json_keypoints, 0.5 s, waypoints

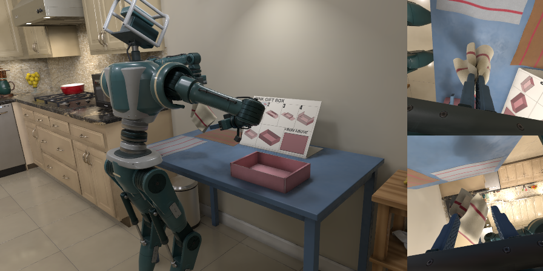R 367 -123 985, 0 96 -28, -100 -1 -2, 57. L 393 32 1103, 0 -5 -100, 100 -9 0, 5. Base. Camera -717 -1188 1374, 65 70 -28, 72 -69 -7
{"right": {"points": [367.1, -237.6, 1019.5, 405.1, -122.3, 986.1, 328.6, -122.8, 984.8]}, "left": {"points": [393.8, 38.7, 1222.6, 405.7, 31.3, 1102.8, 381.2, 33.4, 1102.7]}, "base": [0.0, 0.0, 0.000]}

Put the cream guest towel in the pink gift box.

{"right": {"points": [376.5, -213.2, 1060.8, 421.7, -99.2, 1022.1, 329.5, -102.9, 1014.3]}, "left": {"points": [395.5, 38.4, 1222.2, 402.9, 29.0, 1102.4, 384.1, 35.9, 1102.4]}, "base": [0.0, 0.4, 0.000]}
